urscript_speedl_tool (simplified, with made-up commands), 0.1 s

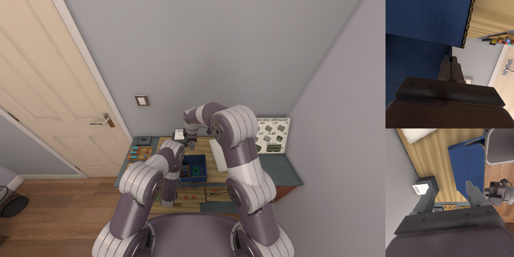R -3 574 481, 0 98 18, 0 18 -98, 75. L -120 740 418, -1 29 96, -100 0 -1, 6. Base. Camera 864, 0 70 72, 100 0 0

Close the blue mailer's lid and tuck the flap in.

right: speedl(in_tool([0.010, 0.112, 0.104, -0.15, -0.03, -0.14]), a=5)
right: rq_move(52)
left: speedl(in_tool([0.000, 0.000, 0.000, 0.00, 0.00, 0.00]), a=5)
left: rq_move(243)
set_base([0.000, 0.000, 0.00])
